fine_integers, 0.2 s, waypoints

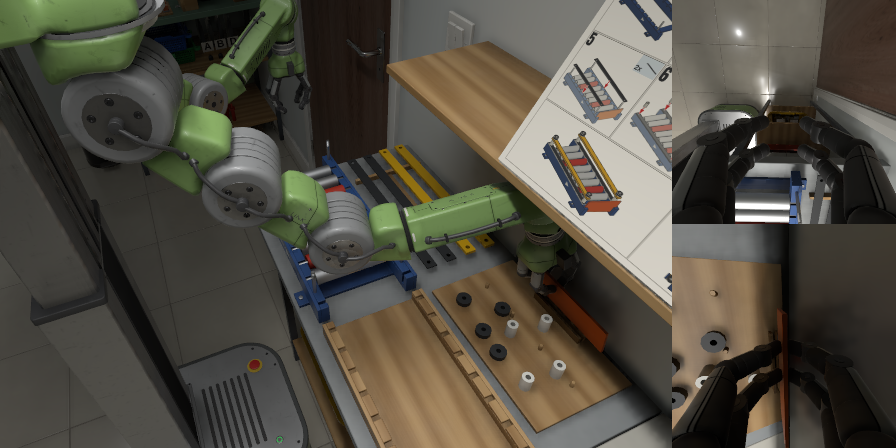R 686 -346 86, 35 0 -94, 94 0 35, 0, tips 18 -8 146, 18 8 146, -18 8 146, -18 -8 146. L 443 420 128, 0 0 -100, 100 0 0, 33, tips 18 25 147, 18 -25 147, -18 -25 147, -18 25 147. Base. Camera 118 -758 799, 25 69 -68, 92 -39 -5
68572,-34649,8582,20270,20287,3630,16,1832,-802,14614,1842,813,14590,-1842,801,14621,-1842,-818,14618,44264,42008,12790,-22203,-22213,-8,3304,1842,2452,14654,1842,-2452,14688,-1842,-2454,14688,-1842,2452,14688,0,0,0

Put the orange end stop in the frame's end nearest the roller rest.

67487,-34436,9196,20112,20117,3946,0,1831,182,14158,1842,-568,13963,-1842,-566,13993,-1842,600,13964,44280,42034,12769,-22205,-22215,0,3313,1842,2448,14657,1842,-2418,14694,-1842,-2419,14694,-1842,2417,14694,0,-1,2
